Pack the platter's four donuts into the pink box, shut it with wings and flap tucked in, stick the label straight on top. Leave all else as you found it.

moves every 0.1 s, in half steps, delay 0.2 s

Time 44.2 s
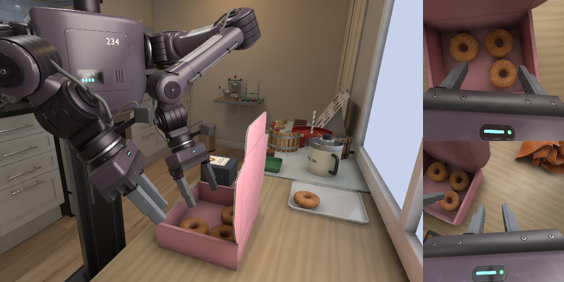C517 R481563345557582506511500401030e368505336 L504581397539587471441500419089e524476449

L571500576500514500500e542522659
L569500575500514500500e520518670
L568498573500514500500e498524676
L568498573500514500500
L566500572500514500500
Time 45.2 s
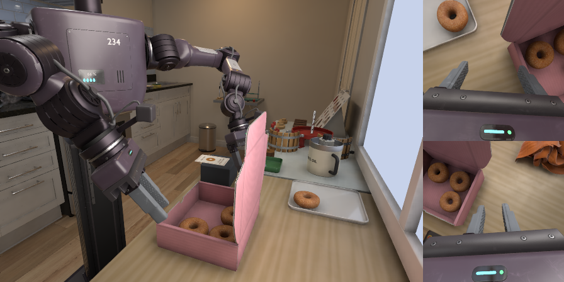C517 R481563345557582506511500401030e368505336 L540581435530587462423499436089e513500534

L587504492500520500500e528484473
L580506457500518500500
L570506433501516498500
L567506441501518498500
L571504462498520499500
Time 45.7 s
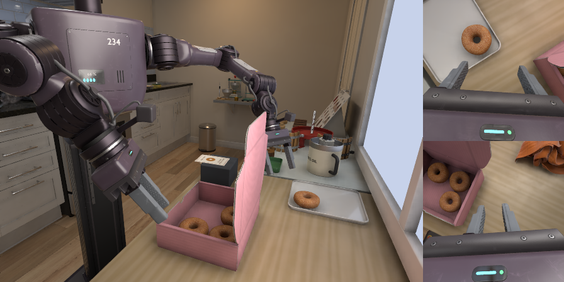C517 R482563345557582506511500401030e368505336 L565583429523588457412500453089e520495525

L562504490498516499500
L545502512501512498500
L524500514501508498500
L506498507
hold
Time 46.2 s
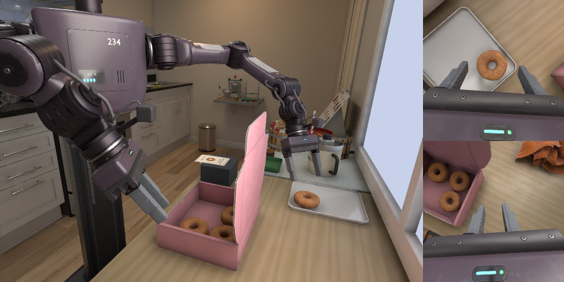C517 R482563345557582506511500401030e368505336 L579585428517587455407500464089e526493516

hold
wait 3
L496498500
hold
hold
L498516495
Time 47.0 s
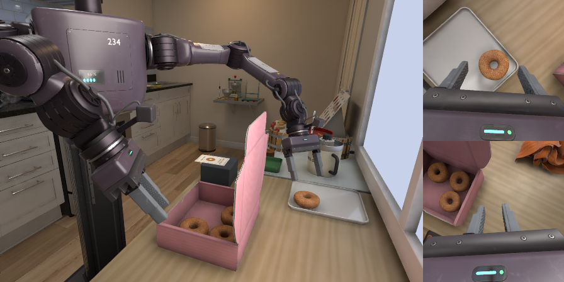C517 R482563345557582506511500401030e368505336 L578585428518587455407500464089e526493516

L498536488
L500550485
L500552485
L498548488
L498540495500500500495
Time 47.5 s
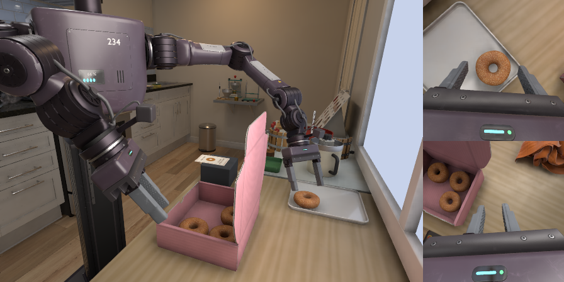C517 R482563345557582506511500401030e368505336 L579595425518587455407500464089e529495509

L499532497
L498526499
L498514499
hold
hold
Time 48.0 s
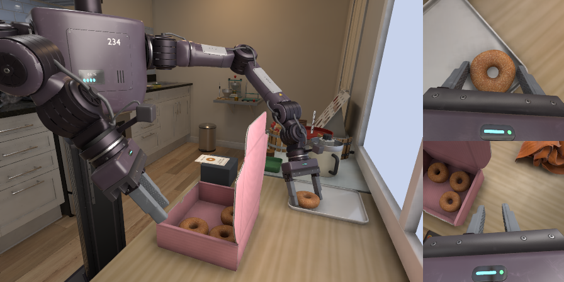C517 R482563345557582506511500401030e368505336 L579604424517588455407500464084e530497504

L497498501500500500483
hold
hold
hold
hold
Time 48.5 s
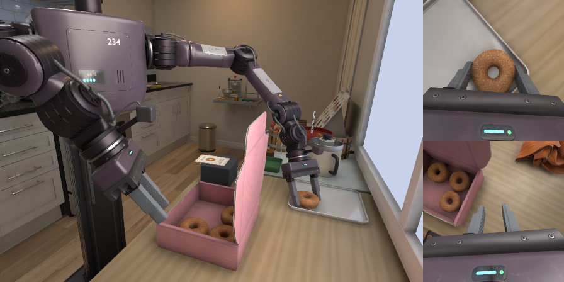C517 R482563345557582506511500401030e368505336 L579604424517588455407500464070e530497504

L498490499
L498482499
L498466499
L497460501
L498470499
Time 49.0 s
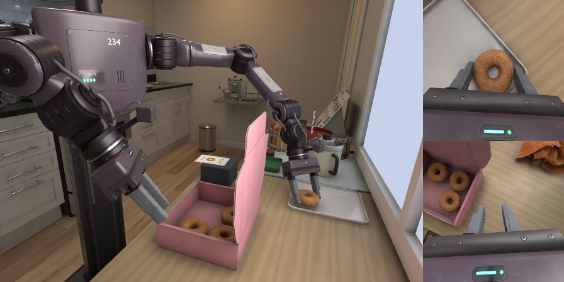C517 R482563345557582506511500401030e368505336 L579599423517588455407500464068e530496506

hold
hold
hold
L496498500
L496494500
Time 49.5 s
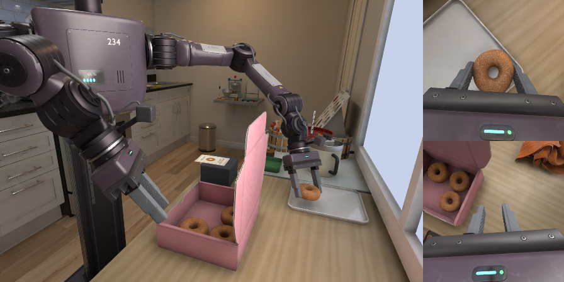C517 R482563345557582506511500401030e368505336 L579597423517588455407500464068e529495507

L497474501500496500500
L497448503498494499500
L480432513500488500500
L458428528500482500500
L435450543501478498500
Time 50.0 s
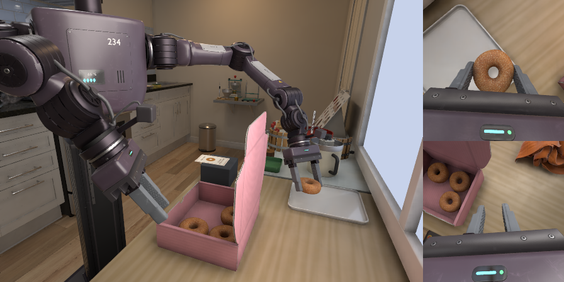C517 R482563345557582506511500401030e367505336 L577588425520587456409500459068e527494513

L419478551500476500500
L409492550500476500500
L406498542500474500500
L402500525500474500500
L397500508500476500500e489508511
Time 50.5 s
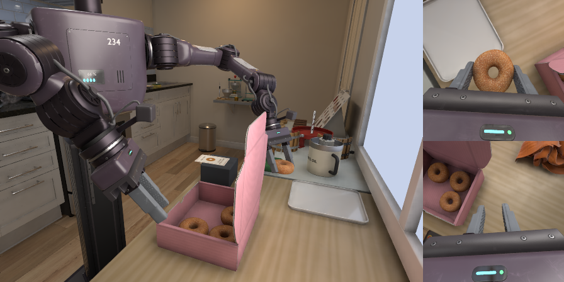C517 R482563345557582506511500401030e368505336 L555581437530587461421500439068e514496532

L400500486500476500500
L405500468502476501500
L412502456502476501500
L420502448500476500500e581478352
L425502444499478502500e572476326
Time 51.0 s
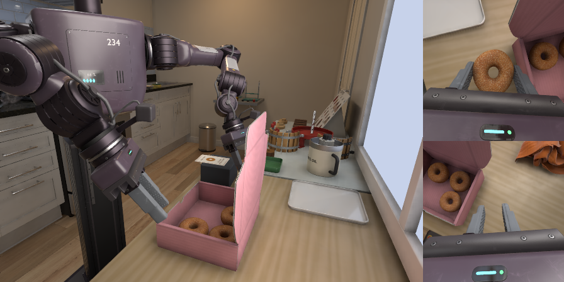C517 R482563345557582506511500401030e368505336 L527582430539587471439501421068e523495521

L430500444499478502500
L430500444500478500500
L430502444500478500500
L432502444500478500500e471484325
Re503502499 L444502456500482500500e462468358
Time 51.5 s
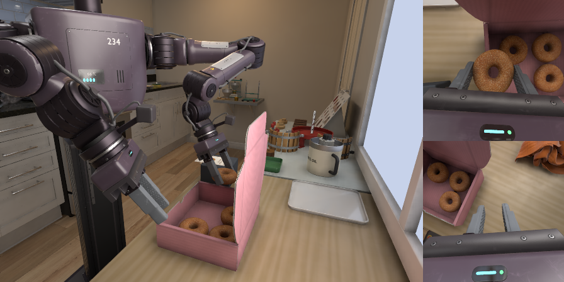C517 R482563345557582506511500401030e368505336 L511582415543587478454500411068e533492472

L461500469500488500500e461470404
L479500487500494500500e479484457
Le494492489
hold
hold
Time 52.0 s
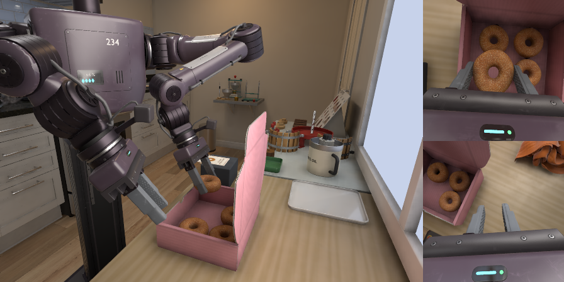C517 R481563345557582506511500401030e367505336 L502583407546587482463500407068e526486449

hold
L497502501
L499518502e498502495
L499536504e496510490
L499554504
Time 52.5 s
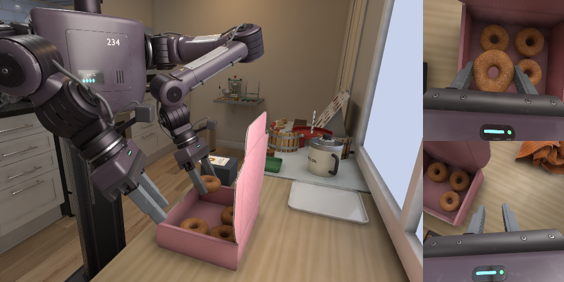C517 R481563345557582506511500401030e368505336 L502585408545587482463500407068e526487448

L499566502
L499558502
L499544502
L499534504
L499526504500500500514
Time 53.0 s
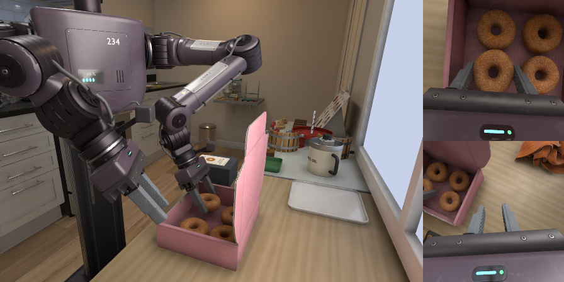C517 R481563345557582506511500401030e368505336 L502601408545587482463500407068e524496445

L497514501
hold
hold
hold
hold
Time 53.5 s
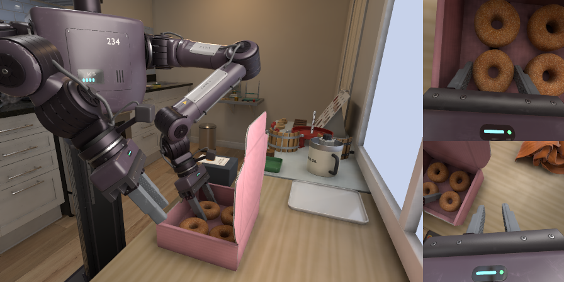C517 R481563345557582506511500401030e368505336 L502604408545587482463500407082e524498445

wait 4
L501498503
hold
hold
L499500502
hold
hold
R499490502 L499492502
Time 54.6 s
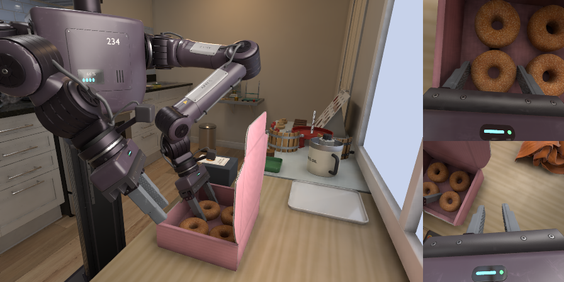C517 R481563345557582506511500401030e368505336 L502604408545587482463500407082e524498445

R499478502e504480500 L499478502e500476500
R499464502e504462500 L499464502e500460500
R499454504e504454500 L499454502e500454500
R497448503e504454500 L499448504e501450503
R499444502e504454500 L499444502e503450503
R499450502e504454500 L499450502e501452503
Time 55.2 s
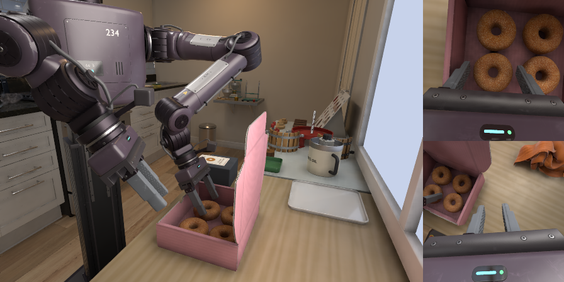C517 R481552345557582506511500401030e367495336 L502594408545587482463500407082e524488445

R499454502e504456500 L499454502e502454501
R499458502e504458500 L497458501e500456500
R499456502e504458500 L497456501e500456500
R499454504e504456500 L499454502e501456503
R499454504e504456500 L499454502e501456503
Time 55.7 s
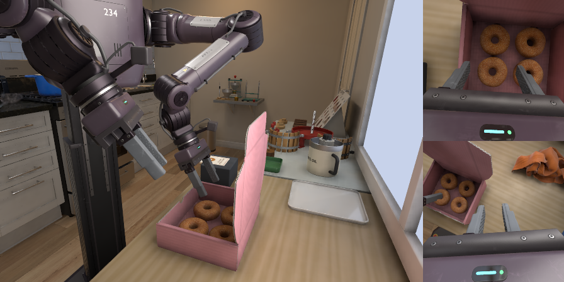C517 R481539345557582506511500401030e368482336 L502581408545587482463500407082e524475445

R499458502e504458500 L499460504e500458500
R499468502e504462500 L499468502e498462499
R499482502e504478500 L499482502e501476498
hold
hold
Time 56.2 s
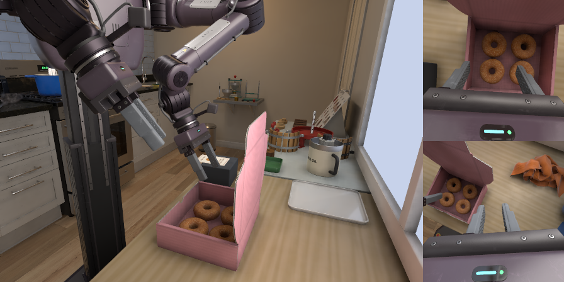C517 R481530345557582506511500401030e367472336 L502571408545587482463500407082e524465445

hold
hold
hold
hold
R497498501 L498498499 B500499501
R494498500500502500500 L499498497500502500500 B500499503
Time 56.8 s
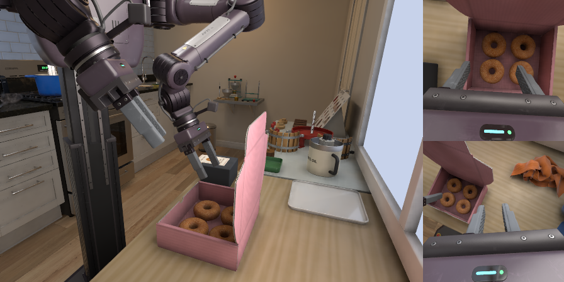C517 R481530345557582506511500401030e367472336 L502571408545587482463500407082e524465445

R492498499 L497498497 B500498506
R492498499500504500500 L497498497500502500500 B500498507
R490498498500504500500 L496498494500504500500 B500497509
R486498497500504500500 L497498492500504500500 B500496510
R484498496500504500500 L496498490500504500500 B500496512
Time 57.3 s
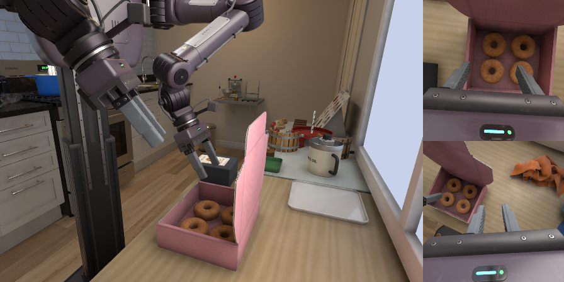C517 R481530345557582506511500401030e367472335 L502571408545587482463500407082e523465446

R483500493500506500500 L494498489500506500500 B501495513
R483498493500506500500 L496498490500508500500 B501495515
R481498493500506500500 L497498486500508500500 B500494516
R478498491500508500500 L495498485498506499500 B500494517
R477498493498508499500 L493498486498506499500 B500493519
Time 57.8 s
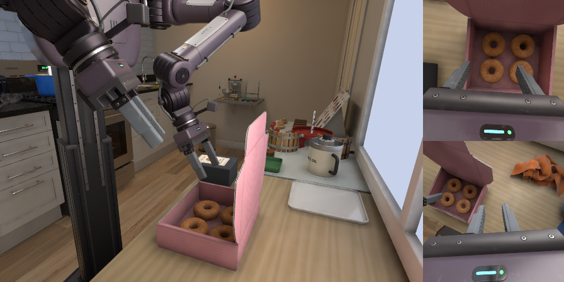C517 R481530345557582506511500401030e367472331 L502571407545588482462501407082e521464450

R475498492498508499500 L493498484500508500500 B500493520
R476498490500508500500 L494498483499510502500 B500493521
R475498488500508500500 L493498480499510502500 B501493521
R475500488500510500500 L495500481500508500500 B501492522
R474500490500510500500 L495500481500510500500 B501492523
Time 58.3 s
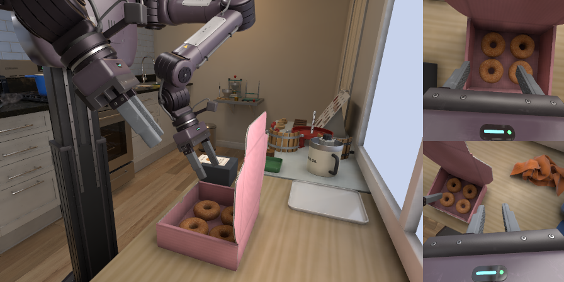C517 R480530345557582506511500401030e368471327 L502571407545588482462500407082e518464455

R472498489500510500500 L492498482500510500500 B500492523
R471498491500510500500 L492498482500510500500 B500492523
R471498491500510500500 L492498482500510500500 B500491524
R472498489499510502500 L493498480498510499500 B501491524
R473498487499510502500 L494498478498510499500 B501492524
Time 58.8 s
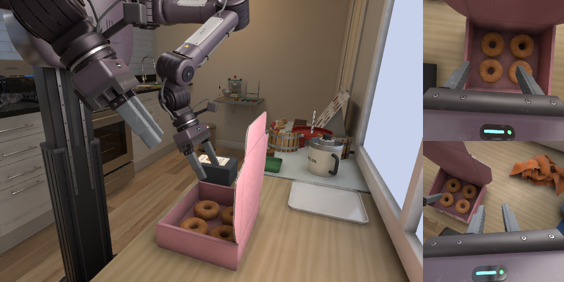C517 R480530344557582506510500400030e368471321 L502571407545588482462501408082e514464460

R474500490500508500500 L495500481500510500500 B501492523
R474500490500510500500 L494500483500508500500 B500492523
R473496491500510500500 L492498482500508500500 B500492522
R473496491500508500500 L491498484500510500500 B500492522
R474498490500508500500 L493498484500510500500e496494490 B501492521
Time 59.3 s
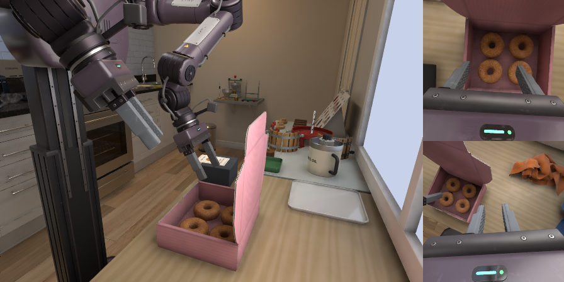C517 R480530344557582505509500400030e370469315 L502571406545587482462500407082e510464464

R476500490500508500500 L495498485500508500500e496492488 B501493520
R480500492500508500500 L495498485499508502500 B500494519
R481498494500508500500 L495500485497508501500 B500494518
R480496496498506499500 L496500490498506499500 B500494517
R481498494498506499500 L494498489500506500500 B501494515
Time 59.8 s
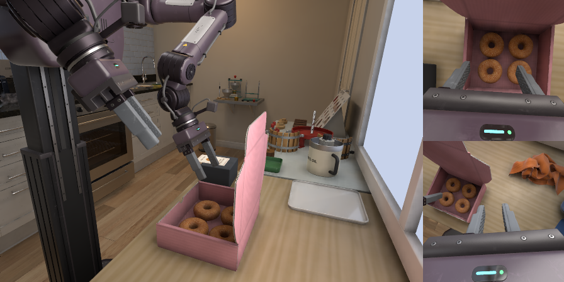C517 R480530344557582506509500400030e372467311 L502571406544588481461500408082e506462467

R481500493500506500500 L494498487500506500500 B500495514
R485498494500506500500 L496498490500506500500 B500496513
R488498497500504500500 L496498494500504500500 B500496511
R489498500500504500500 L497498497500504500500 B501496509
R490498498 L498500495 B500497507
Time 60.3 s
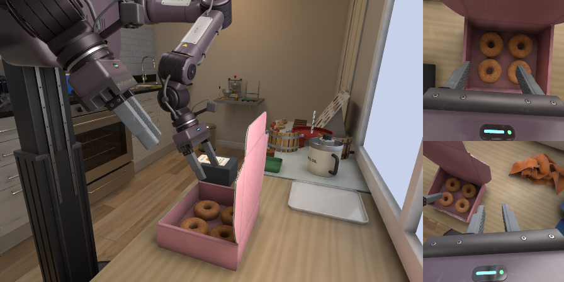C517 R480530344557582505509500400030e373466308 L502571406545588482462500408082e503462469

R492498499500502500500 L497500497500502500500 B500498506
R493498501 L496498499 B500499504
B500500502
L499498502498500499500
hold
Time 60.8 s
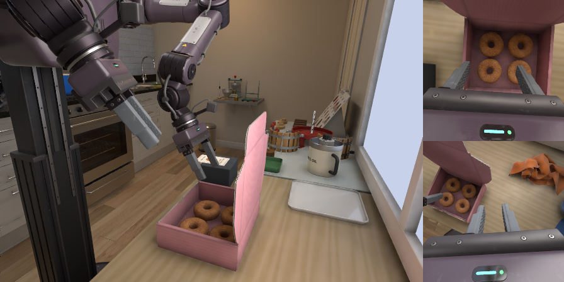C517 R480530344557582505510500400030e373466307 L502571406545588482462500408082e502462469

hold
hold
hold
Le505522519
Le505550541
Le500564548
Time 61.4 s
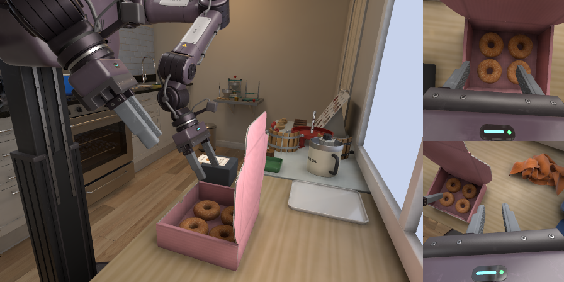C517 R480530344557582506510500400030e373466307 L501571406545587481461500408082e502464471

Le496566548
L499498502e491566544
Le486564540
Le482564538
Le478562534
